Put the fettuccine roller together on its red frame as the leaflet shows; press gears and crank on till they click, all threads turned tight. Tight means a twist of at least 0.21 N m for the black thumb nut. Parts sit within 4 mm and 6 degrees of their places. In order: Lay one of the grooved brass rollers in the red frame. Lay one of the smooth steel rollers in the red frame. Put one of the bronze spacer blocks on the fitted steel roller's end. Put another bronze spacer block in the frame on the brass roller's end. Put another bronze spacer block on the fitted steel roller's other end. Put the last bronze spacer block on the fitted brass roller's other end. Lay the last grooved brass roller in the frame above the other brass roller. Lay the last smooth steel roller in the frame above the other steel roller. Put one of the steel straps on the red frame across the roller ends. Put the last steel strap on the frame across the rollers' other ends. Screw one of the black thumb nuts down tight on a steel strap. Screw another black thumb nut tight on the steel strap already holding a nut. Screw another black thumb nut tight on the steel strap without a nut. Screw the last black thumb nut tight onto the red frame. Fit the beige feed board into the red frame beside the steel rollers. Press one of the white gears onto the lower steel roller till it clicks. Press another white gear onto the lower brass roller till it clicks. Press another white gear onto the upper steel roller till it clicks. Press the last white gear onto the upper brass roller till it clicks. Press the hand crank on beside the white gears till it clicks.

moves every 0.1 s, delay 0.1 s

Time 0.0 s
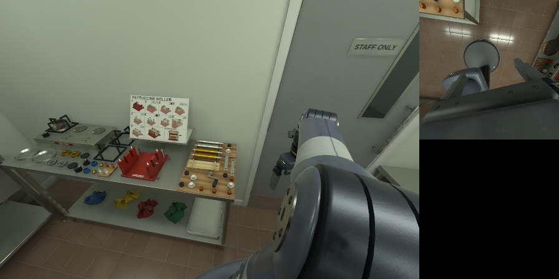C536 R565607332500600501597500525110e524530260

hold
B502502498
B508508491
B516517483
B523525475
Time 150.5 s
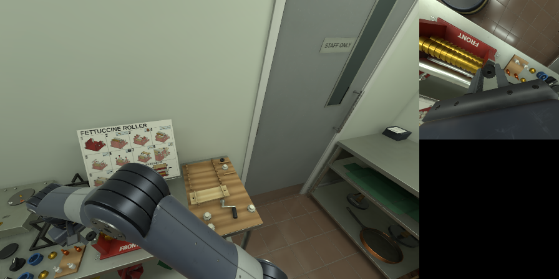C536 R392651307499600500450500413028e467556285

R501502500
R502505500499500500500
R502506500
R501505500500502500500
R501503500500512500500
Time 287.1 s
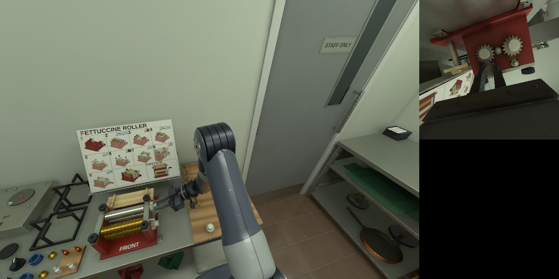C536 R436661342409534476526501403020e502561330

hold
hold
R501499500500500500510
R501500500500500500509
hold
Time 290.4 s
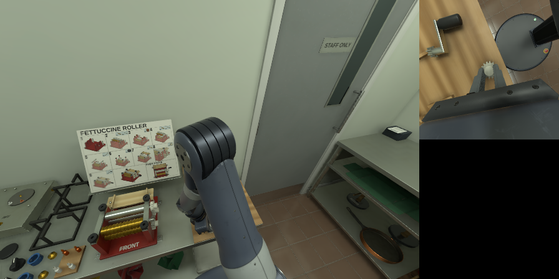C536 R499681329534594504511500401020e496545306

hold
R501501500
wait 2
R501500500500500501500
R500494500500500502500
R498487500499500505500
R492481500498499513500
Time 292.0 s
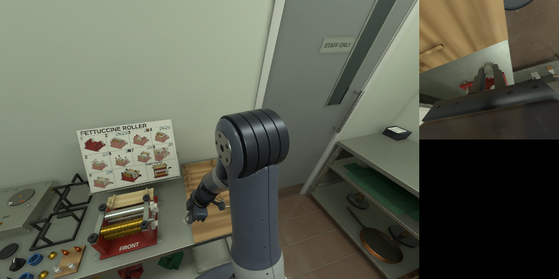C536 R471665331449585490520500402020e514539303

R455491501492497538500
R459492499492497535500
R464492497493497531500
R471494496494498525500
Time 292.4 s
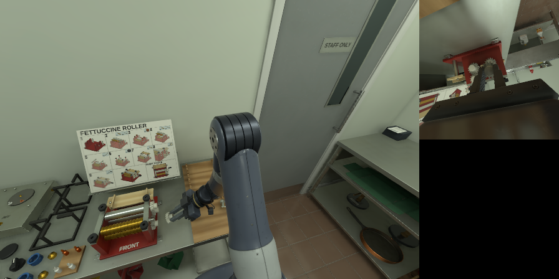C536 R454662331415549479524500403020e510551322

R479497495496499516500
R487498495498499508500
hold
R499500498
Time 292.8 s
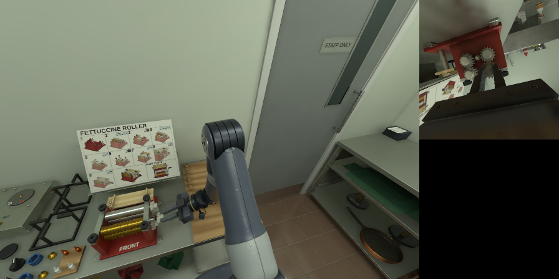C536 R447661330409535477525501403020e507558328

hold
hold
R500499499
R498499498
R496499498
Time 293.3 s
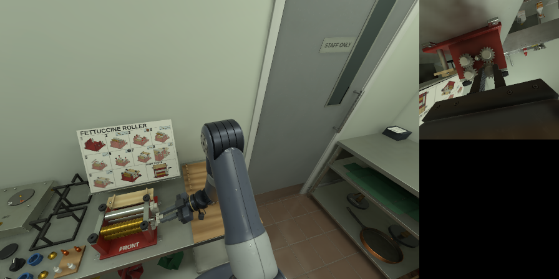C536 R447661330409535476525500403020e506558328

R495500498
R495500498501500500500
R496499498
R496499498
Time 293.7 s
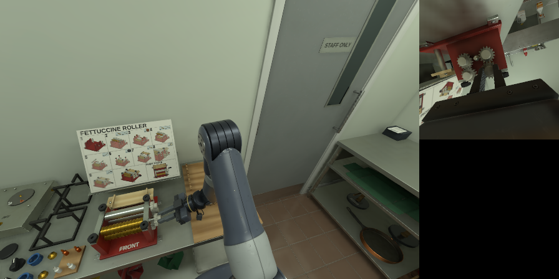C536 R444661329409535477525501403020e504558327

R495499498
R495499498
R496499498
R496499498
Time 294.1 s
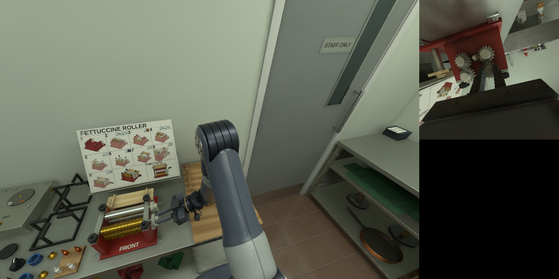C536 R442661328409535477525501403020e502558327

R495500498
R495500498
R495499498
R496499498
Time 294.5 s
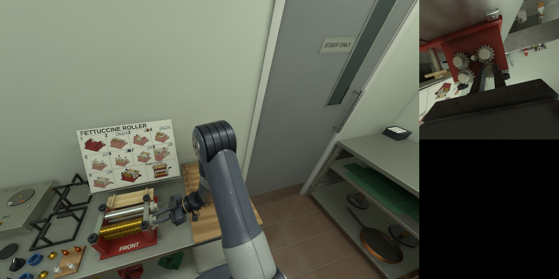C536 R440661328409535477525501403020e501558326

R498500499
R500500500
R502500500
R503500500
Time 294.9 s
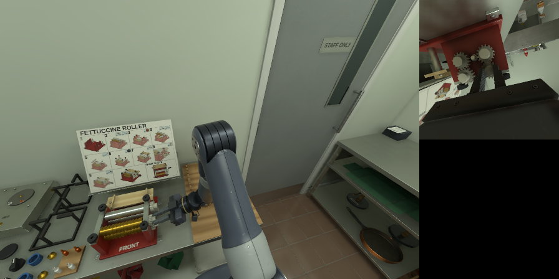C536 R440661328409535477525501403020e501558326

hold
hold
R502500500500500500510
R501500499
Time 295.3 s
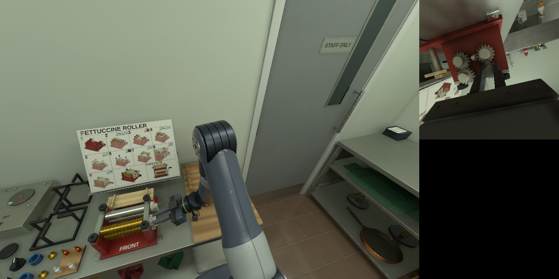C536 R440661328409535477525501403023e501558326

hold
R502499500
R508497502
R517496503501498499500
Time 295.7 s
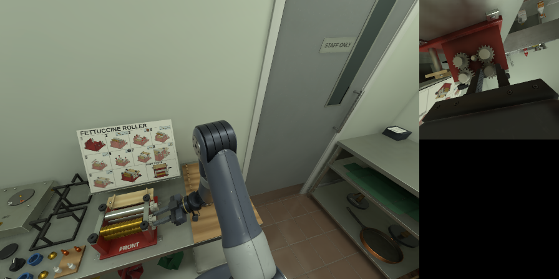C536 R442661328409535477525501403030e502557326

R529495504502491493500
R540496506505484486500
R552498508509478481500
R560501510512474479500
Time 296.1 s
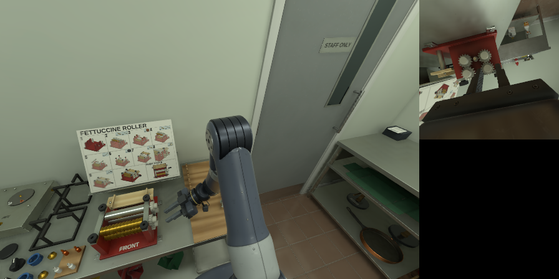C536 R458659331424552462546502411030e512551322

R564503512514473479500
R565504513516473480500
R566505515518473481500
R566507516520472483500
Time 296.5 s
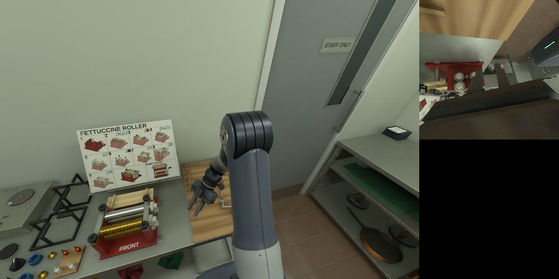C536 R485661337460579454577502436030e519545316

R566510517522472485500
R564512518523472487500
R561514518524472490500
R556517517523473493500
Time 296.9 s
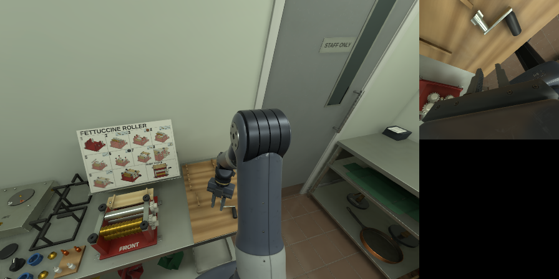C536 R513666345491596475596502473030e524541310

R545519514520477495500
R534520512517482497500
R519519508512488498500
R508516503507493499500
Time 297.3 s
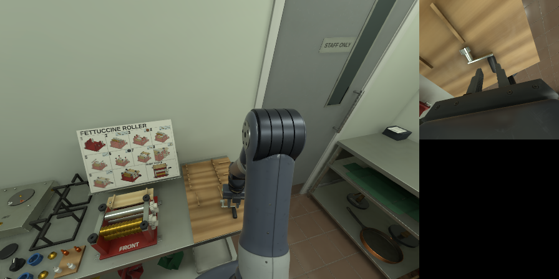C536 R527674350499600498600501500030e528541311

R502510501
R501503500501499500500
hold
hold
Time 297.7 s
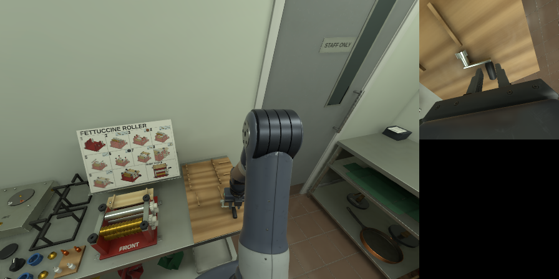C536 R528677350500600501600500503030e528542312

R500504500
R500509500500499500500
R500512500
R501512499
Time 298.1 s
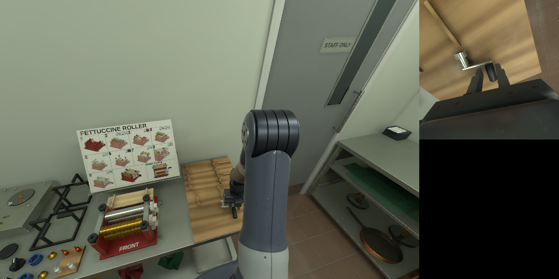C536 R528680350500600501600500504030e528544315

R501511499
R500509499500500500481
R500505500
hold
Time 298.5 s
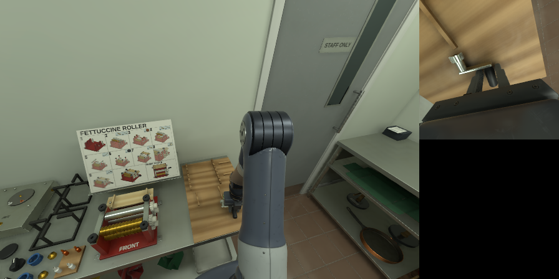C536 R528684350500600501600500504022e528547319

hold
hold
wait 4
R500492500
R499484500500499500500
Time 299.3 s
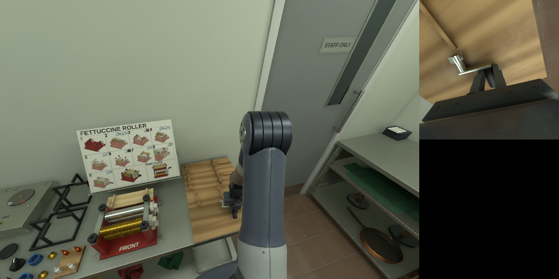C536 R528683350500600501600500504021e528546318

R495479500501494500500
R489478500500488500500
R478480501500481500500
R467483503500475500500
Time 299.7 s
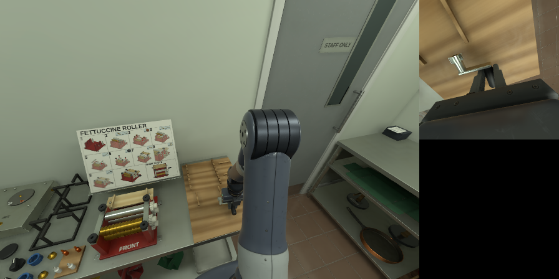C536 R522674351500600501598500521021e525541310

R456486505500469500500
R449490505500466501500
R447493504500465501500
R446496504500465501500
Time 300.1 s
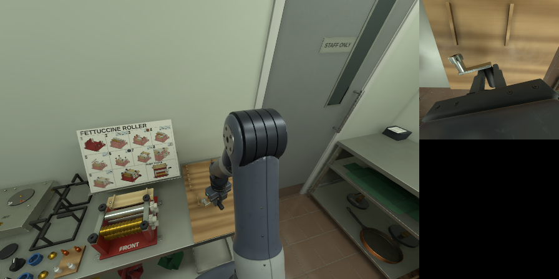C536 R502670353500600501576499565021e516541307

R446498503500465501500
R446500502500465501500
R446501502500464500500
R447502501500465500500
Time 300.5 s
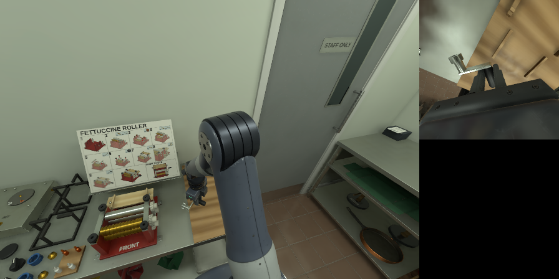C536 R478670354500600501532499595021e504544308

R448503500499466501500
R450503499499467501500
R459502497500473501500
R469501495500479501500
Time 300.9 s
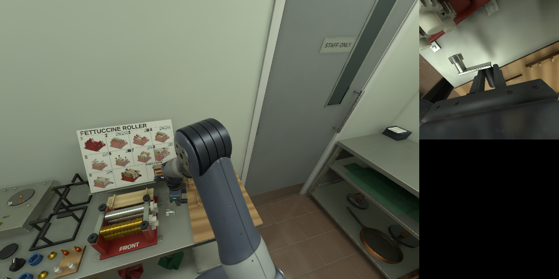C536 R456671353500600500485500599021e493549310

R478500495500488501500
R484499496
R492498498
R499499499500500500500
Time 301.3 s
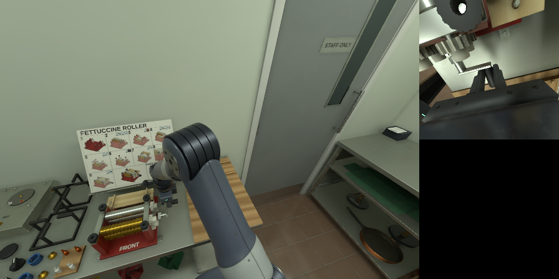C536 R449671351499600500474500597021e489551309

hold
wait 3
R502498500
R503498500
hold
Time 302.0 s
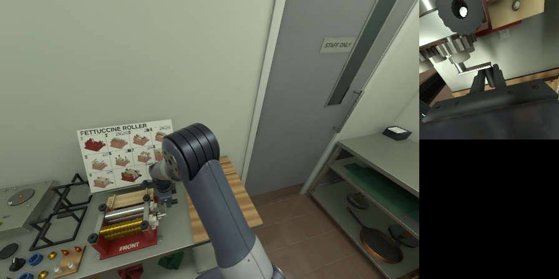C536 R449671351499600500474500597021e489551309

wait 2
R500499499
R498499498
R496498498
R496498498
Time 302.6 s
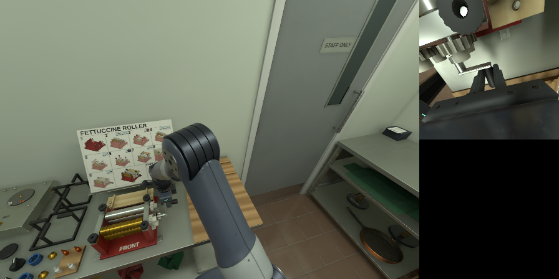C536 R448671351499600500474500597021e489551309

R496499498
R496499498
R496499498
R496499498
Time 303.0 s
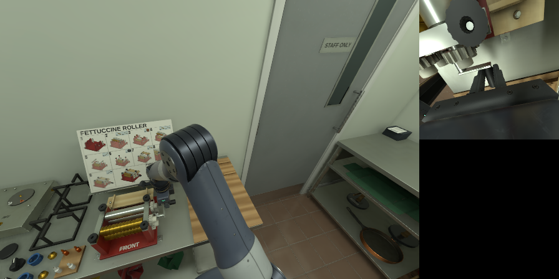C536 R446671350499600500474500597021e488551309

R496498499
R496498498
hold
R499499499
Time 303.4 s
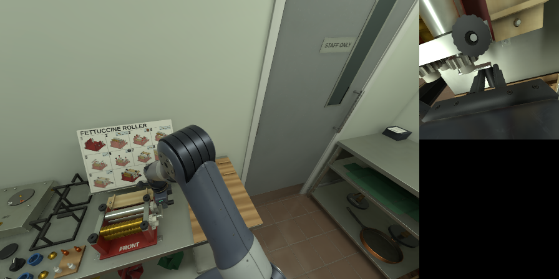C536 R444671350499600500474500597021e487552308

hold
hold
hold
R499498498500501500500
R496498496500503500500
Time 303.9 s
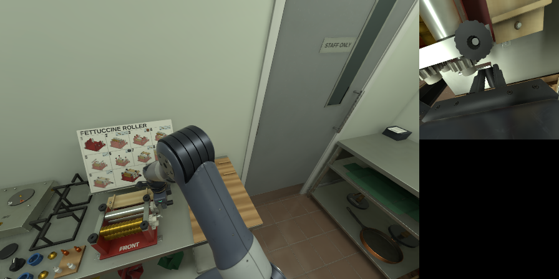C536 R443671350499600500474500597021e486552308

R494499494500504500500
R493499492499505501500
R491499491499505501500
R490498489499505502500
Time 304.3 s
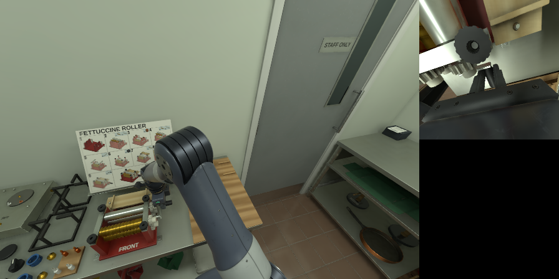C537 R442671349500600501478499598021e485552307

R490498489
hold
R493499491498501502500
R495499493498499502500
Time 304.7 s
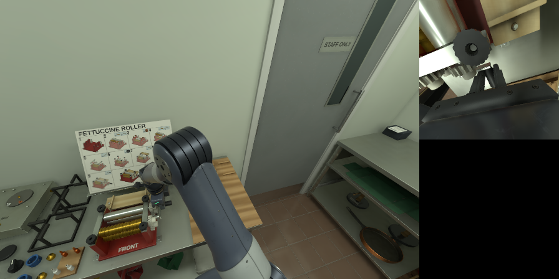C537 R442671349500600502480498598021e484552306

R498499495498498502500
R500499496497498502500
R502499498498497501500
R504499499498497500500
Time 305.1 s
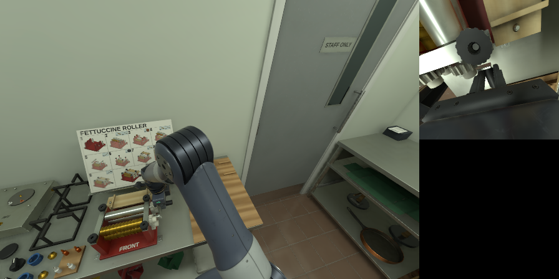C536 R443671350499600501476498597021e486552307

hold
R504499499499499500500
hold
hold
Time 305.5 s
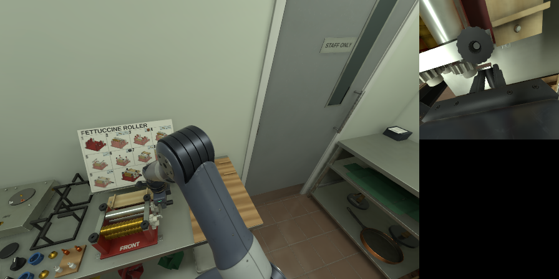C536 R443671350499600500475499597021e487552308

R503499499500500500510
R501499499500500500509
hold
R500498499
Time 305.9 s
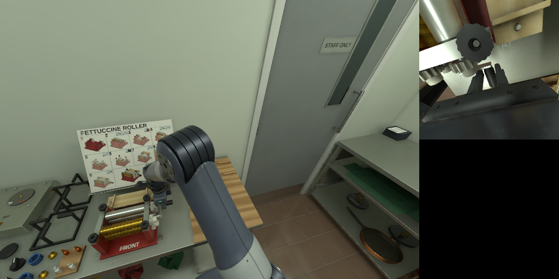C536 R443671350498600500475499597030e486552308

R502491499
R503483500
R508475500
R514470500
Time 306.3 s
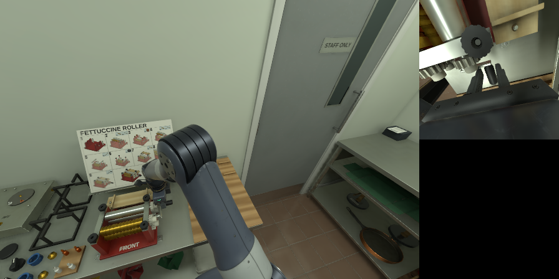C536 R443666350499600500474499597030e489548306

R526471499
R537474499500500500540
R547476498500500500540
R552477498500500500540
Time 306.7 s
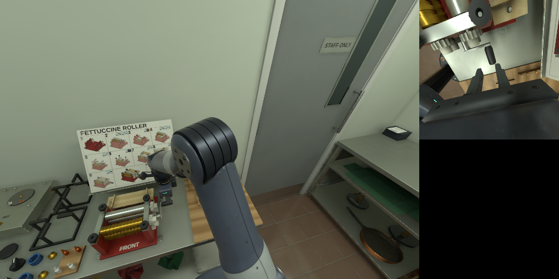C536 R456654350498600501474499597036e502540299

R549480498500500499539
R542483498
R531487498
R520491499
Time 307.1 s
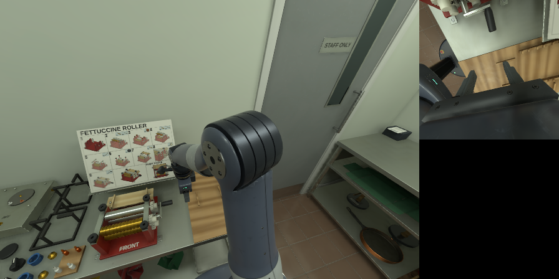C536 R475646349499600501474499597072e513535292

R510496500
hold
hold
hold
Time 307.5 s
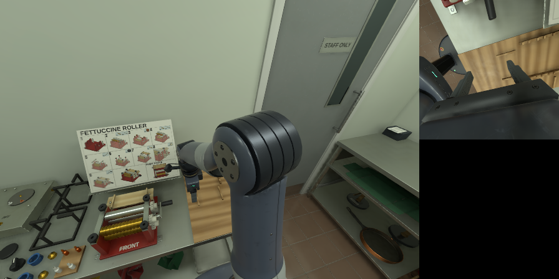C536 R479644349499600501474499597079e514534291

hold
hold
hold
R500500499
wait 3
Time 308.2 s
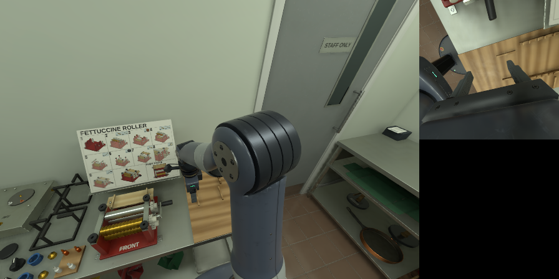C536 R478645349499600501474499597079e514535291

hold
hold
hold
hold
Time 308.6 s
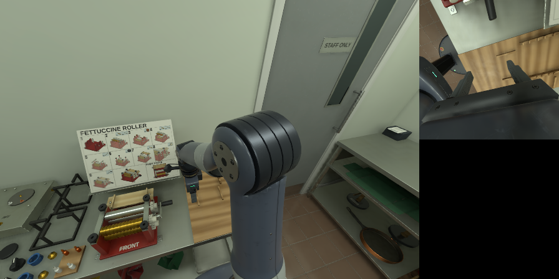C536 R478645349499600501474499597079e514535291

hold
hold
hold
hold
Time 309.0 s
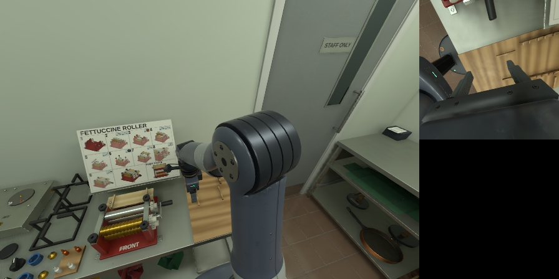C536 R478645349499600501474499597079e514535291

done
